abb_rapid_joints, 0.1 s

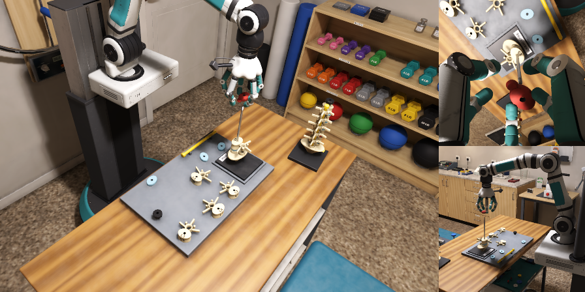R joints -1 13 95 -1 73 -82, 573 4 337, -1 -2 -100, 11 99 -2, 57, tips 0 -36 146, 34 -11 147, 22 29 147, -22 30 147, -34 -11 147. Torso joints 675. Base. Camera 943 -790 921, -35 65 -68, 84 54 8
MoveAbsJ [-1.0,13.0,94.9,-1.2,72.5,-82.4], vmax, fine, tool0;
g_MoveTo 57.4;
Set_thumb [0.0,-36.4,146.3];
Set_index [34.4,-11.0,146.6];
Set_middle [21.7,29.4,147.1];
Set_ring [-22.0,30.0,147.2];
Set_little [-34.1,-10.9,146.5];
Set_torso [674.8];
Set_base [0.0,0.0,0.0];

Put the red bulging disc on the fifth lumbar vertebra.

MoveAbsJ [-1.4,14.1,96.5,-2.1,70.1,-81.3], vmax, fine, tool0;
g_MoveTo 41.9;
Set_thumb [0.0,-36.6,146.4];
Set_index [34.7,-11.1,146.7];
Set_middle [13.9,28.5,145.1];
Set_ring [-14.0,28.8,145.9];
Set_little [-34.7,-11.2,146.6];
Set_base [-0.2,-0.2,0.0];
